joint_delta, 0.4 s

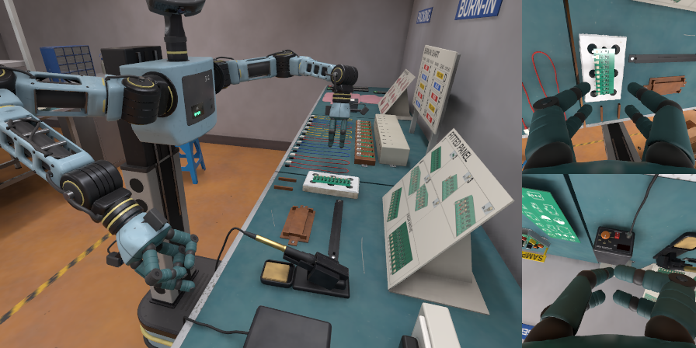R joints 70 133 -95 125 88 -16 -103, 354 -549 158, 76 -11 -65, -2 98 -20, 0, tips 1 1 132, 19 13 105, -19 12 105, -19 -12 106. L joints 98 39 -99 82 -74 79 -48, 544 150 171, 0 -21 -98, 0 -98 21, 48, tips 19 32 131, 19 -32 131, -19 -33 131, -19 32 131. Torso joints 681. Base. Camera 568 -845 523, -26 86 -44, 96 29 -1

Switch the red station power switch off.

R502506503502519497481500t500500500i500500500m500500500r500500500 L500500500500500500500501t500500500i500500500m500500500r500500500 B500500500
